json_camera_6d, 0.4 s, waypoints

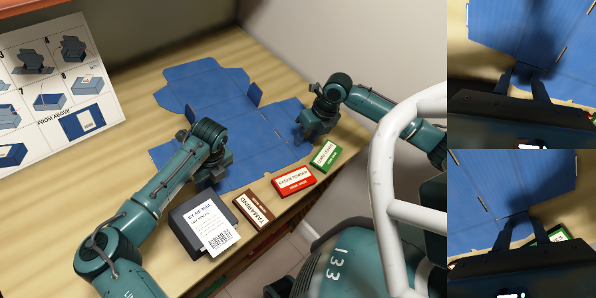R 242 -26 981, -20 61 77, 90 -19 39, 41. L -39 88 855, -5 56 83, 79 -48 37, 40. Base. Camera 758, 13 -58 -80
{"right": {"position": [0.242, -0.026, 0.981], "rotation": [-0.380, -0.770, 0.512, 0.902, -0.187, 0.389], "gripper": 0.041}, "left": {"position": [-0.039, 0.088, 0.855], "rotation": [-0.609, -0.673, 0.421, 0.792, -0.485, 0.372], "gripper": 0.040}, "base": [0.000, 0.000, 0.000]}

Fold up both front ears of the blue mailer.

{"right": {"position": [0.239, -0.029, 0.976], "rotation": [-0.425, -0.648, 0.632, 0.894, -0.191, 0.405], "gripper": 0.040}, "left": {"position": [-0.035, 0.081, 0.853], "rotation": [-0.592, -0.577, 0.563, 0.803, -0.483, 0.349], "gripper": 0.039}, "base": [0.000, 0.000, 0.000]}
